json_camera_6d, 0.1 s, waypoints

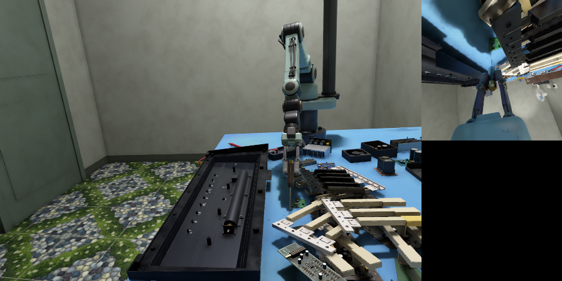R 214 75 752, -15 87 -46, 95 0 -32, 14. Camera 391, -10 -96 -28
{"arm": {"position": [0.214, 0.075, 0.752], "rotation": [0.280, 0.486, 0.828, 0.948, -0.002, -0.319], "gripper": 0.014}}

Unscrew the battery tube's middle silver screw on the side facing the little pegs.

{"arm": {"position": [0.211, 0.060, 0.748], "rotation": [0.390, 0.459, 0.799, 0.908, -0.045, -0.417], "gripper": 0.000}}
